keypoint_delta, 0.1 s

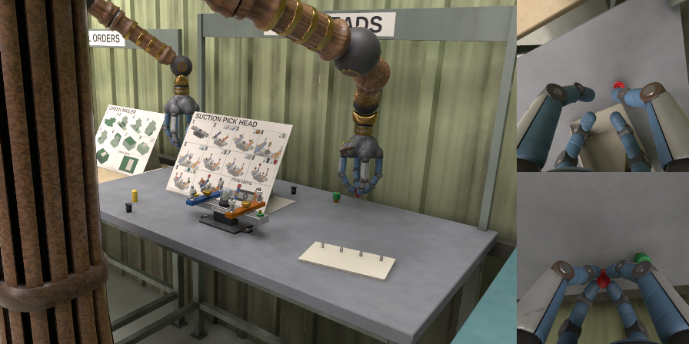R 339 445 1462, 0 100 0, 0 0 100, 19, tips 0 -18 178, 20 0 178, 0 21 178, -20 0 178. L -284 369 1780, 0 100 0, 30 0 95, 42, tips 0 31 179, 31 0 178, 0 -30 179, -30 0 179. Base. Camera 507, 1 26 96, 100 -3 0

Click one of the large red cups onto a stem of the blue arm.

R488461488499499514499499485t500511494i485499492m500484492r516501491 L500500500500499500500499500t500500500i500499500m500500500r500500500 B500500500
